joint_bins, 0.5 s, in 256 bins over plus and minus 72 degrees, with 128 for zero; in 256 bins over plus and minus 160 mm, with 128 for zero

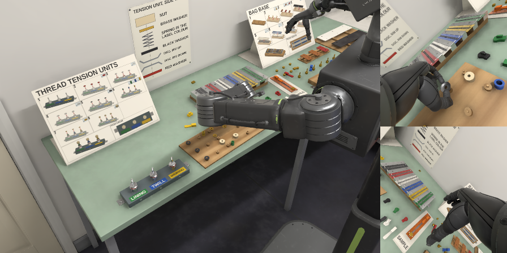R joints 35 91 -20 126 -103 71 -142, 442 -359 291, 0 0 -100, 100 0 0, 81, tips 13 -10 103, 18 89 104, 3 90 105, -11 90 102, -24 88 86. L joints 76 17 -108 93 36 -49 82, 509 -59 29, -5 -12 -99, -93 38 0, 10, tips 15 -23 91, 15 -53 92, 6 -37 56, -8 -34 50, -18 -34 45. Torso joints 778. Base. Camera -157 873 933, 54 -53 -65, -72 -69 -4

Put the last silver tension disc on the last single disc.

128 128 128 128 128 127 128 255 128 128 128 128 128 128 128 128 128 128 128 128 128 128 128 134 156 127 150 128 128 128 0 128 128 128 128 128 128 128 128 128 128 128 128 128 128 128 129 128 128 128
